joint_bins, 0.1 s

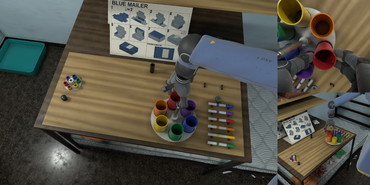R joints 107 54 -123 113 -69 1 127, 678 -366 916, 1 0 -100, 94 34 1, 46, tips 0 -34 176, 15 33 178, -15 34 178. Torso joints 738. Base. Camera 268 -207 1797, 44 1 -90, 0 -100 -1

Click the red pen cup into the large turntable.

127 128 128 128 128 128 128 51 128 128 128 128 128 128 128 128 128 128 128 128 128
